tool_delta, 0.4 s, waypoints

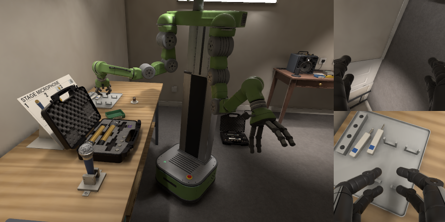R -450 486 1296, -17 83 53, 95 -1 32, 24, tips 18 -20 147, 18 20 146, -18 20 147, -18 -20 147. L 397 417 572, 13 70 -71, -30 71 64, 126, tips 18 74 147, 18 -74 147, -18 -74 147, -18 74 147. Base. Camera 590, 1 44 90, 100 -3 0

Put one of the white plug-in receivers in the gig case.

R624460597477488539499t500501500i500501500m500500500r500500500 L501500499500500500500 B500500500
